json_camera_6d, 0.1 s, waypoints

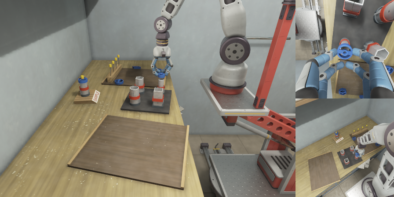R 74 -143 1095, -1 88 47, -100 2 -5, 34, tips 19 -24 146, 18 26 146, -18 9 142, -18 -9 142. Base. Camera 531, 1 -88 -48
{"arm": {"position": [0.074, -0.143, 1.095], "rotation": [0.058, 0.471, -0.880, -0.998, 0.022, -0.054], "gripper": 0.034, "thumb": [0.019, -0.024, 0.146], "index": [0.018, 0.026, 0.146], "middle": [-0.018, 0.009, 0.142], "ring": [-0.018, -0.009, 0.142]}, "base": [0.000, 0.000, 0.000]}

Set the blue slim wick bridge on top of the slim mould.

{"arm": {"position": [0.074, -0.128, 1.103], "rotation": [0.059, 0.471, -0.880, -0.998, 0.023, -0.054], "gripper": 0.019, "thumb": [0.019, -0.011, 0.142], "index": [0.018, 0.007, 0.141], "middle": [-0.018, 0.008, 0.142], "ring": [-0.018, -0.008, 0.141]}, "base": [0.000, -0.001, 0.000]}
